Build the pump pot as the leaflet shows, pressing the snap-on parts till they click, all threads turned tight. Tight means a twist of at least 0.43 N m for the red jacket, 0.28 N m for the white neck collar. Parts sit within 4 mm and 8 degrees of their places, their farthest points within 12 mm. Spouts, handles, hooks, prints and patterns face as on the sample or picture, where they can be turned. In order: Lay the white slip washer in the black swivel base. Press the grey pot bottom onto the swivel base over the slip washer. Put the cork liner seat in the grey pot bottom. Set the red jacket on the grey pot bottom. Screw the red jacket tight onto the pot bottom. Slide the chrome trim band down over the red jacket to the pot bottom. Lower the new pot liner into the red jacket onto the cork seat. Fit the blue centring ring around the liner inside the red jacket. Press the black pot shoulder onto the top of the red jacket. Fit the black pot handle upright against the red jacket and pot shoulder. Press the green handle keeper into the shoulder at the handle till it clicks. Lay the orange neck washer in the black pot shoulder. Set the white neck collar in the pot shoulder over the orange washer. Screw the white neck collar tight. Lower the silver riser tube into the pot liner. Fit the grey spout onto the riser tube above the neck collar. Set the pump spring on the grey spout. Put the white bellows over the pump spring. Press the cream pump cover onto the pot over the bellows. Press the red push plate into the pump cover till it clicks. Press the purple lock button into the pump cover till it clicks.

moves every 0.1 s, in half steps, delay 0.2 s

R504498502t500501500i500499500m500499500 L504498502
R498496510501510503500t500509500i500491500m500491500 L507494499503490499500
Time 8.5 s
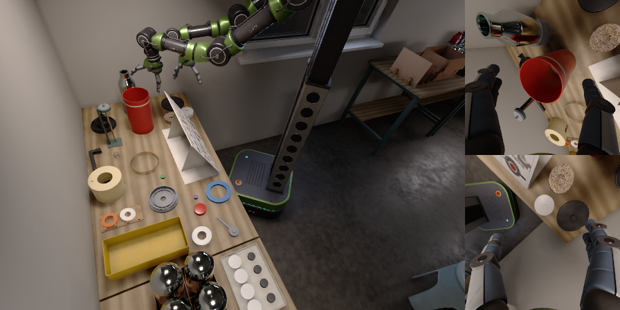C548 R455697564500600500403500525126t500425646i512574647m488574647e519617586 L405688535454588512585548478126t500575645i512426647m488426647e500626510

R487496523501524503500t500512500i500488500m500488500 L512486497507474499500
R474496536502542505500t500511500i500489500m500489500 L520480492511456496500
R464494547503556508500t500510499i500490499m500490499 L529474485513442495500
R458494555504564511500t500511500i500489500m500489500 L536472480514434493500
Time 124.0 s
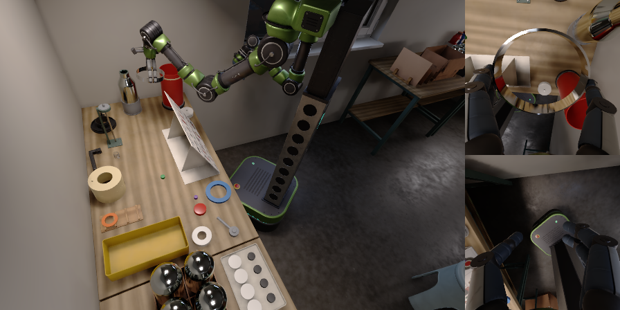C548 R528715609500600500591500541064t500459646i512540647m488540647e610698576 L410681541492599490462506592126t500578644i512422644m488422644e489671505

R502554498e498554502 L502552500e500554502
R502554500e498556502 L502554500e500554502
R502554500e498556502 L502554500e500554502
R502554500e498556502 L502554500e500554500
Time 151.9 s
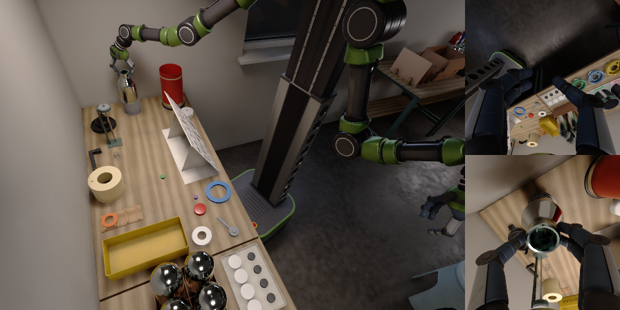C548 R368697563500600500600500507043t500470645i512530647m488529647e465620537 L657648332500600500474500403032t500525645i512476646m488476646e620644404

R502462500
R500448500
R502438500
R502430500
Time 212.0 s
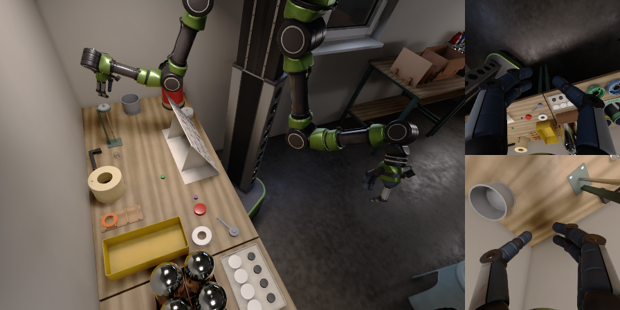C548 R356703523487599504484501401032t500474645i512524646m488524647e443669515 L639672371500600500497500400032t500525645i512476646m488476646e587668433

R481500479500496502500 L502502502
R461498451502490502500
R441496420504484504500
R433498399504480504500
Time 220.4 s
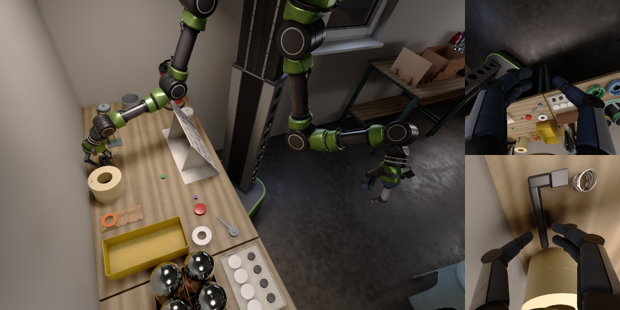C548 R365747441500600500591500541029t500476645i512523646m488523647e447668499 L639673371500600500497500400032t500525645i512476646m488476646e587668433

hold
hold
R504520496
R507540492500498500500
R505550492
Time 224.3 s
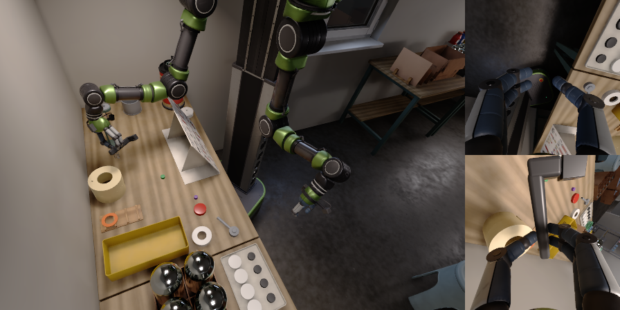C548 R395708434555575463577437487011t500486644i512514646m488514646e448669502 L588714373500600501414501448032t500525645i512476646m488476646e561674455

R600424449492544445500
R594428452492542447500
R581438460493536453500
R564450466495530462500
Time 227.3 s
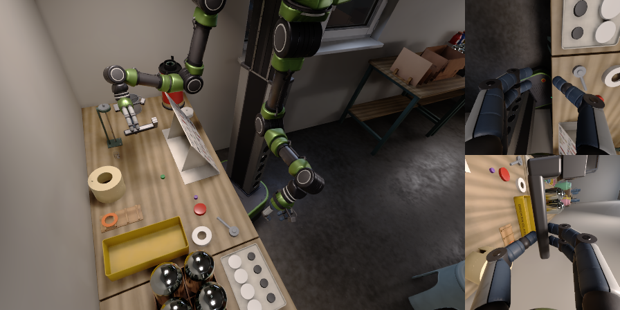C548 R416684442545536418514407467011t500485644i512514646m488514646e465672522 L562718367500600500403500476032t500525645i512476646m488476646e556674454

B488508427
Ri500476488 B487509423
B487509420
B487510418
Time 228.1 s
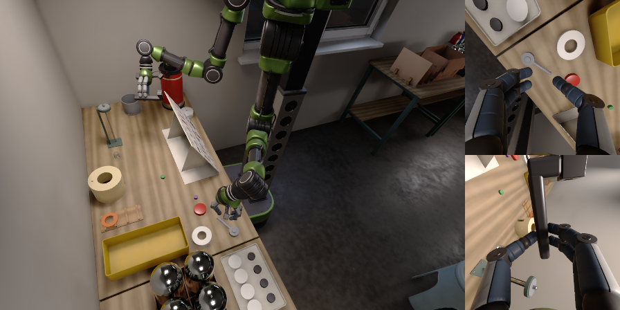C548 R412684495508536407499407464011t500485644i512514646m488514646e493672550 L515718368500600500402500518032t500525645i512476646m488476646e545674449

B486510416
B487509418
B487509420
B488509423
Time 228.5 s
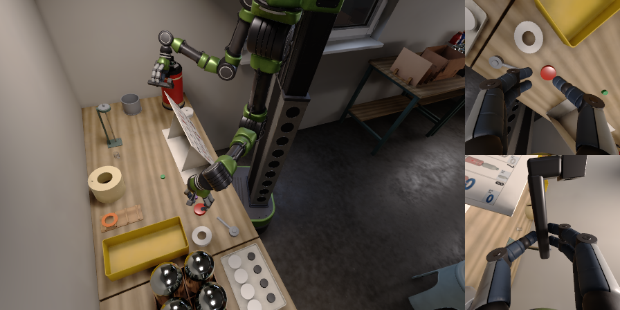C548 R423684531481536408489407466011t500485644i512514646m488514646e513672559 L485718379500600500411501545032t500525645i512476646m488476646e537674449

B488509426
B489508430
Rt500524488i500475487m500475487 B489507434
B490506439
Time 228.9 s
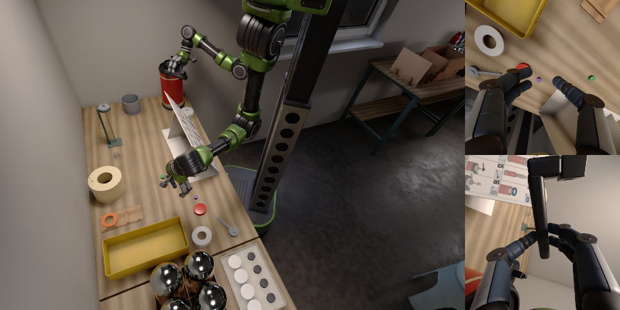C548 R439684556461536415482407469011t500485644i512514646m488514646e532672563 L464718394500600500424500565032t500525645i512476646m488476646e531674450

B491506444
B492506450
B493505456
B494504463
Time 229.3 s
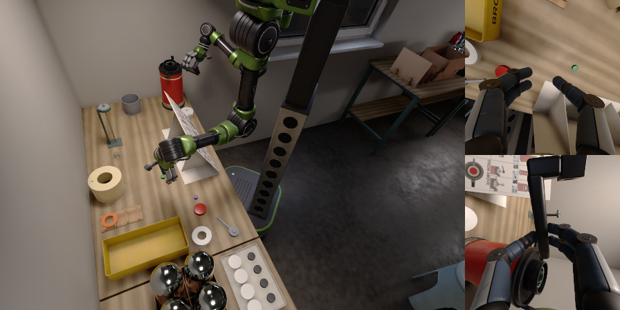C548 R455684574445536424476407473011t500485644i512514646m488514646e549672563 L450718410500600500437500578032t500525645i512476646m488476646e526674452

B495503470
B496502477
B497502483
B499501491
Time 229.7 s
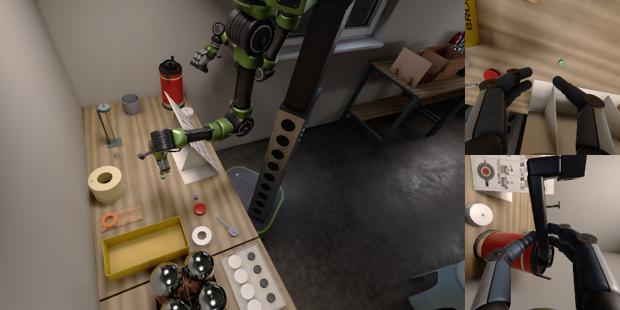C548 R467684583437536431473407476011t500485644i512514646m488514646e559672562 L443718421500600500446500584032t500525645i512476646m488476646e524674454

hold
hold
hold
hold
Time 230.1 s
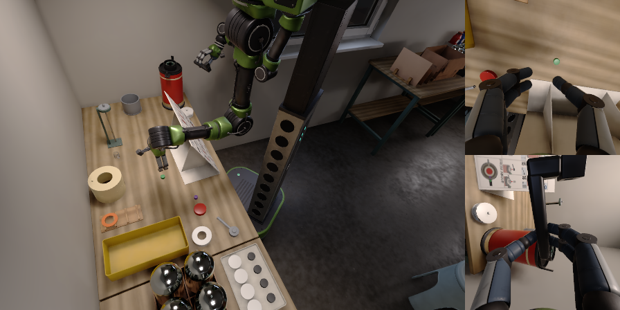C548 R471684585435536433473407477011t500485644i512514646m488514646e562672561 L442718424500600500449500586032t500525645i512476646m488476646e523674455

hold
R494506487486508498500
R482516475472518497500
R472528463454528494500
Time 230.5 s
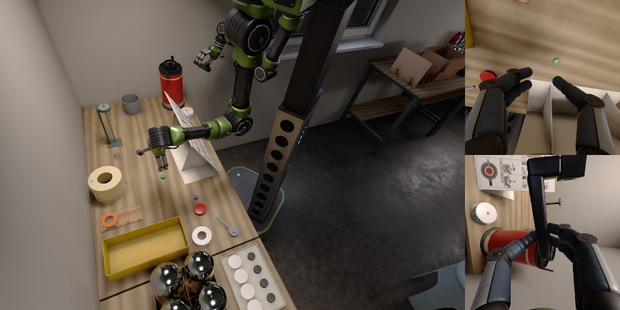C548 R470684585435536433472407477011t500485644i512514646m488514646e561672561 L442718424500600500449500586032t500525645i512476646m488476646e523674455

R465534456446534495500
R464536451438538494500
R462536449437538491500
R462536449437538491500
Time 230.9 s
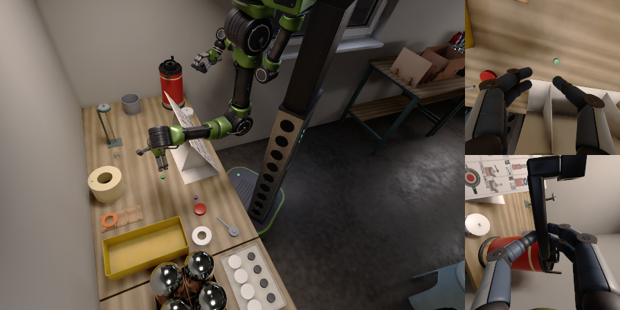C548 R466687580427524436469405500011t500485644i512514646m488514646e564672559 L441718424500600500449500586032t500525645i512476646m488476646e523674455

R462534449437538491500
R462534451437540491500
R459534453437540491500
R459534455437540491500
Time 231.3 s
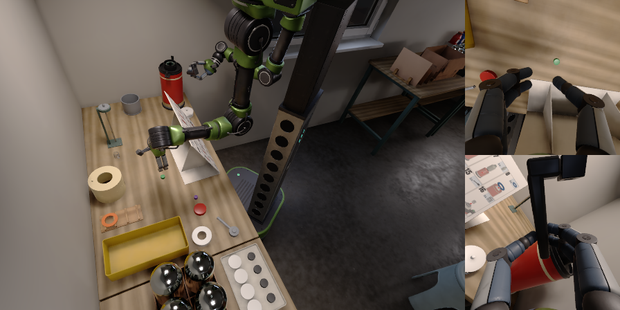C548 R459693572415506448469414540011t500485644i512514646m488514646e568673554 L442718424500600500449500586032t500525645i512476646m488476646e523674455

R459532457437538491500
R456532458437538489500
R456530460437538489500
R454528462437538489500
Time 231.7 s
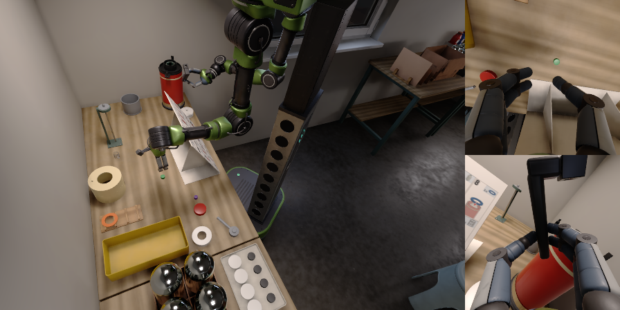C548 R451698565405495468478436574011t500485644i512514646m488514646e572674550 L442718424500600500449500586032t500525645i512476646m488476646e523674455

R453526464437538489500
R454522470441536490500
R456518474445532491500
R460512483455524492500
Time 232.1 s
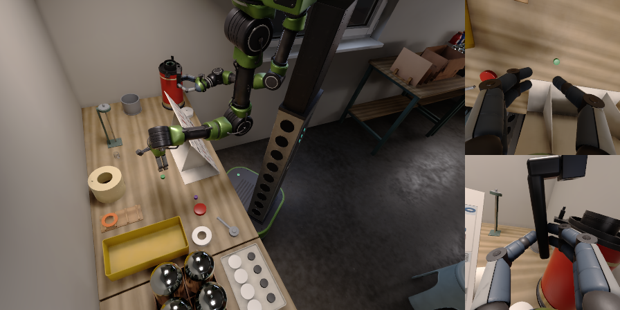C548 R443703559401493491494468595011t500485644i512514646m488514646e573674549 L441718424500600500449500586032t500525645i512476646m488476646e523674455

R468508487464518494500
R481504493478510496500
hold
hold
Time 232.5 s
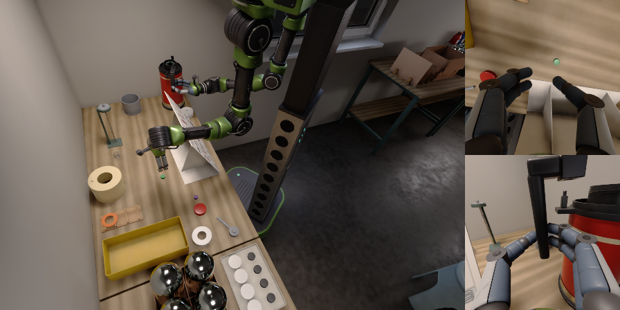C548 R436706556400499508508496600011t500485644i512514646m488514646e571674549 L441718424500600500449500586032t500525645i512476646m488476646e523674455

hold
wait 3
R502496502
hold
hold
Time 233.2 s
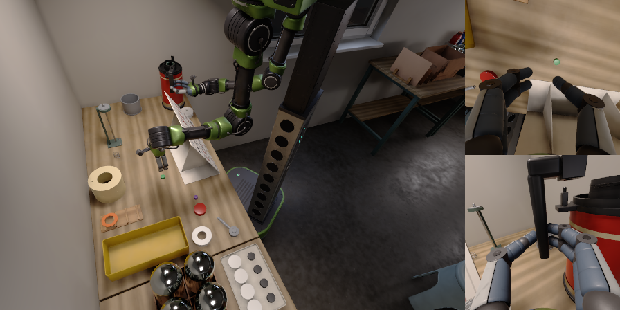C548 R435706556401500510510500599011t500485644i512514646m488514646e570674549 L441718424500600500449500586032t500525645i512476646m488476646e523674455

hold
R485498504
R469500505
R456500507
R459500505498502500500
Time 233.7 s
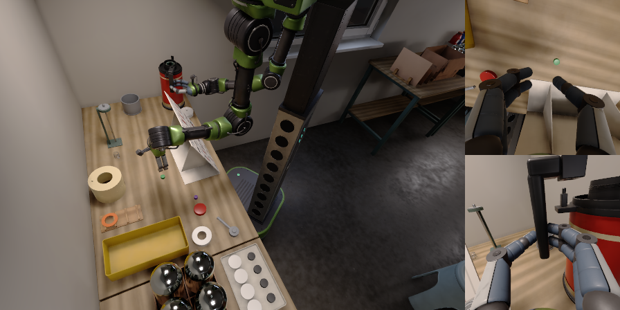C548 R434706556401500510510500599011t500485644i512514646m488514646e569674549 L442718424500600500449500586032t500525645i512476646m488476646e523674455

R471500503
R488502502t500524489i500475487m500475487
R498508502
R502512500
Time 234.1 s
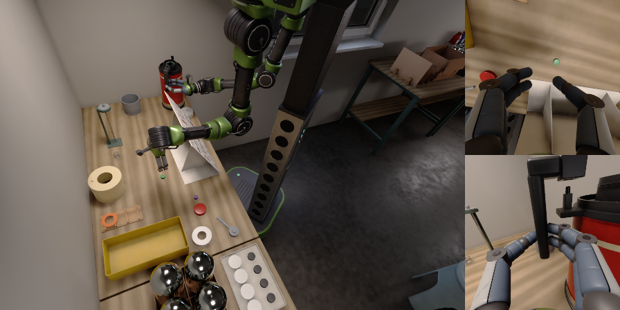C548 R427706557401500511511501599011t500485644i512514646m488514646e562673550 L441718424500600500449500586032t500525645i512476646m488476646e523674455

R502512500
hold
hold
hold
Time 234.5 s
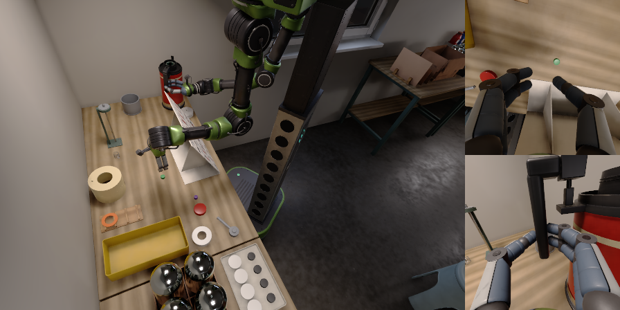C548 R427708557401500511511501599012t500485644i512513646m488513646e561673551 L442718424500600500449500586032t500525645i512476646m488476646e523674455

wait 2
R502502500
R502506500
R502510502
R502508500
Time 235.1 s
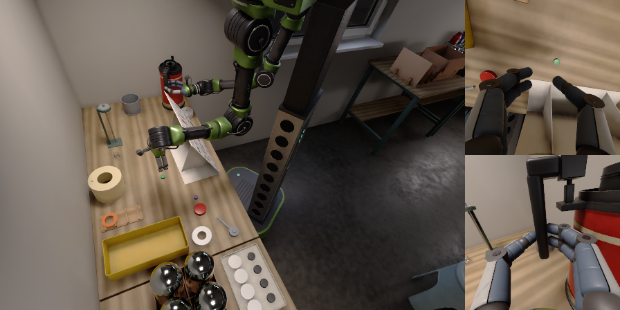C548 R427708557401500511511501599012t500485644i512513646m488513646e561673551 L441718424500600500449500586032t500525645i512476646m488476646e523674455

hold
hold
hold
R502494500
R502488500
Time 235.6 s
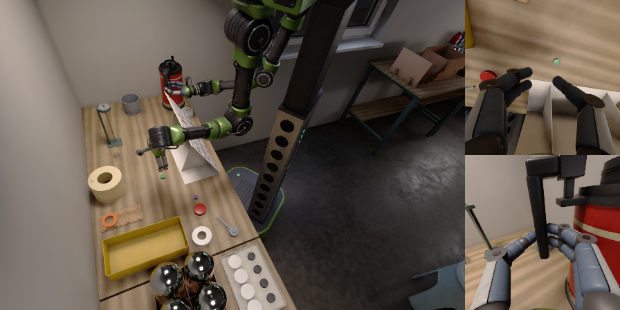C548 R427710557401500511511501599012t500485644i512513646m488513646e560672551 L442718424500600500449500586032t500525645i512476646m488476646e523674455

R502488500
hold
hold
hold
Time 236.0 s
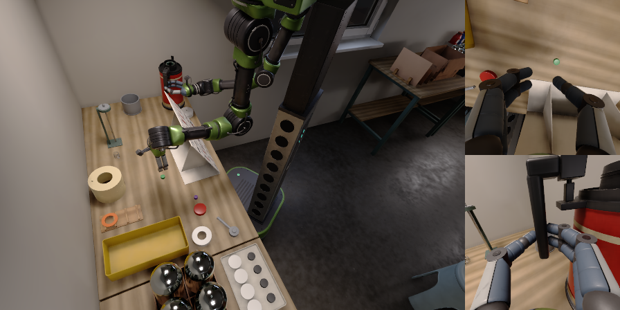C548 R426708557401500511511501599012t500484644i512513646m488513646e560672551 L441718424500600500449500586032t500525645i512476646m488476646e523674455

hold
R502500500
R502506500
R502510500
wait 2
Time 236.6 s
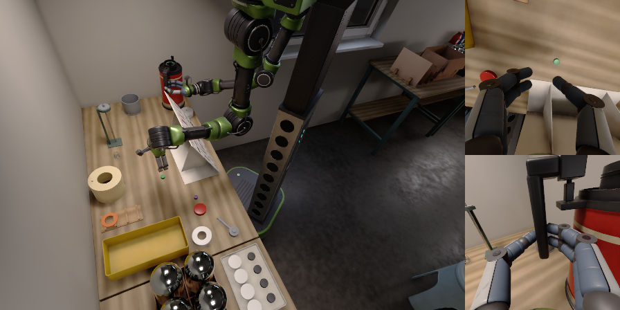C548 R427709557401500511511501599012t500484644i512513646m488513646e560672551 L441718424500600500449500586032t500525645i512476646m488476646e523674455

hold
R502500500
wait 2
R502494500
R502488500
R502486500
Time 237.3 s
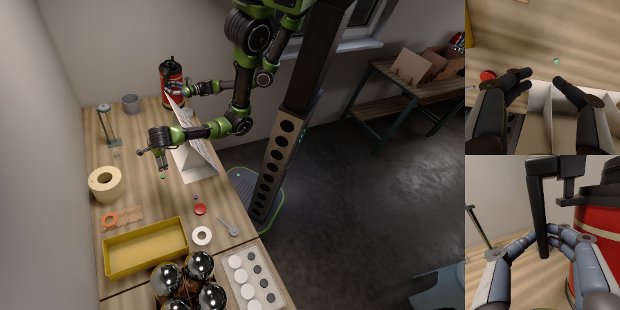C548 R426710558401500511511501599012t500484644i512513645m488513646e560672551 L441718424500600500449500586032t500525645i512476646m488476646e523674455

hold
hold
hold
hold
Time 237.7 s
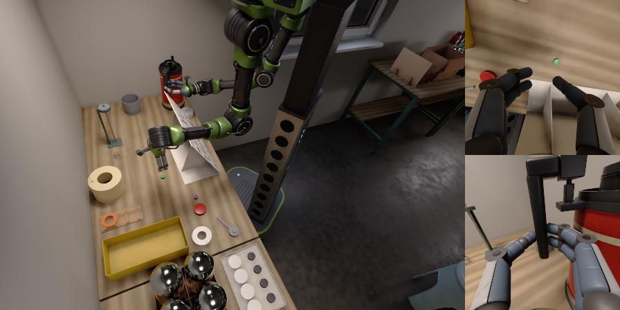C548 R426708558401500511511501599012t500484645i512513645m488513646e560672551 L441718424500600500449500586032t500525645i512476646m488476646e523674455

R502500500
R502502500
R502506500
R502510500
hold
R502504500
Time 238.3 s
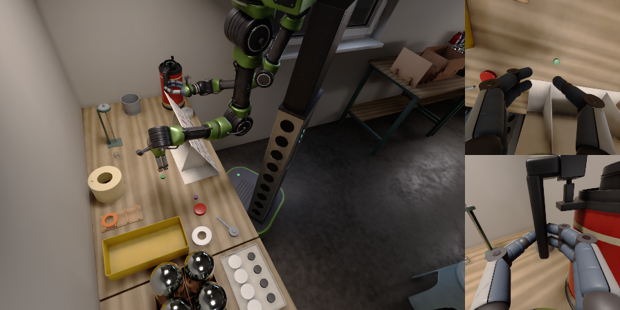C548 R426709558401500511511501599012t500484645i512513645m488513646e560672551 L441718424500600500449500586032t500525645i512476646m488476646e523674455

hold
hold
hold
hold
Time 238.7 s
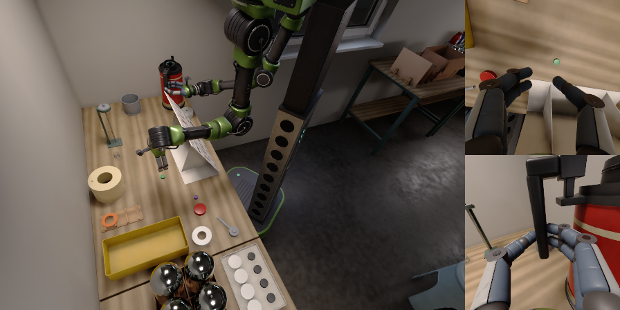C548 R426710558401500511511501599012t500484645i512513645m488513646e560672551 L441718424500600500449500586032t500525645i512476646m488476646e523674455

R502500500
R502502500
R502504500
R502504500
R502506500
R504510501
